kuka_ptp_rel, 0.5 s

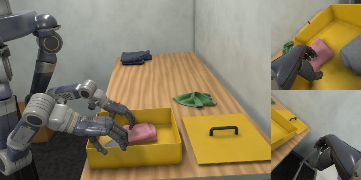R joints 57 9 -28 125 39 -84 -28, 444 -271 210, 33 9 -94, 91 23 34, 44, tips 15 17 124, 21 77 125, 4 76 125, -13 77 122, -27 79 109. L joints 33 -19 -51 114 -29 -61 20, 400 97 54, 11 1 -99, -99 -8 -11, 56, tips 15 -12 124, 21 -81 125, 4 -86 125, -13 -81 122, -28 -84 109. Torso joints 626. Base. Camera 610 -880 639, -13 92 -38, 99 11 -8

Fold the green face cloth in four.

R: GRIP(44.2)
L: PTP_REL {A1 2.32, A2 13.02, A3 -7.11, A4 7.26, A5 5.85, A6 -16.18, A7 2.20}
L: GRIP(54.7)
L: SET_middle({middle_x 0.0, middle_y 1.2, middle_z 0.5})
